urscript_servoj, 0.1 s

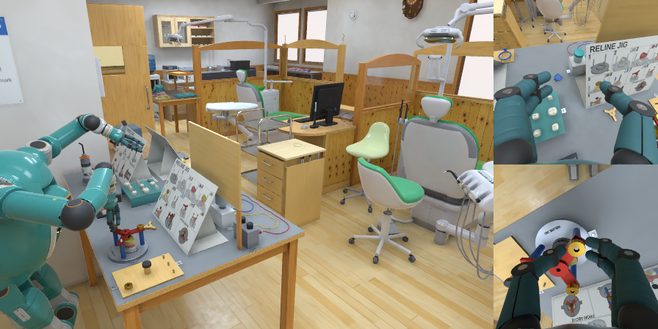R joints 86 58 -61 126 91 -95 1, 364 -127 101, 1 0 -100, 9 100 0, 28, tips 0 -23 145, 12 22 147, -12 22 147. L joints 89 84 -45 138 -117 83 -13, 484 215 314, 82 -5 -57, -3 -100 5, 73, tips 0 46 145, 12 -45 147, -12 -44 147. Torso joints 466. Base. Camera 549 -1422 801, 26 90 -35, 96 -28 -1
servoj([1.4995, 1.0098, -1.0710, 2.1953, 1.5829, -1.6538, 0.0191]) # right
rq_move(198) # right
set_thumb([0.000, -0.023, 0.145]) # right
set_index([0.012, 0.022, 0.147]) # right
set_middle([-0.012, 0.022, 0.147]) # right
servoj([1.5537, 1.4732, -0.7781, 2.4033, -2.0384, 1.4487, -0.2230]) # left
rq_move(108) # left
set_thumb([0.000, 0.046, 0.145]) # left
set_index([0.012, -0.045, 0.147]) # left
set_middle([-0.012, -0.044, 0.147]) # left
set_torso([0.466])
set_base([0.000, 0.000, 0.0000])

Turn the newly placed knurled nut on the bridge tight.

servoj([1.4941, 1.0044, -1.0641, 2.1885, 1.5839, -1.6625, -0.5092]) # right
set_middle([-0.012, 0.022, 0.146]) # right
rq_move(106) # left
set_base([0.000, 0.000, -0.0003])
